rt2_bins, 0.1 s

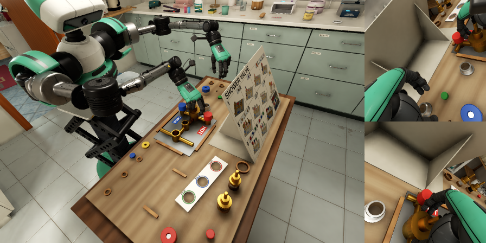R 538 49 77, 1 0 -100, 90 -44 1, 55, tips 16 11 125, 23 81 126, 5 81 126, -10 42 56, -22 42 51. L 596 272 144, 0 0 -100, -70 71 0, 47, tips 15 -15 124, 23 -77 125, 6 -78 125, -10 -40 66, -21 -39 59. Base. Camera 737 -546 604, -30 66 -69, 94 34 -8

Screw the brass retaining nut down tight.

0 129 128 127 129 127 167 92 128 129 128 128 128 128 128 128 128 128 128 128 128 127 129 128 128 128 128 128 128 130 128 128 128 128 128 128 128 128 128 128 128 128 128 128 128 128 128 128
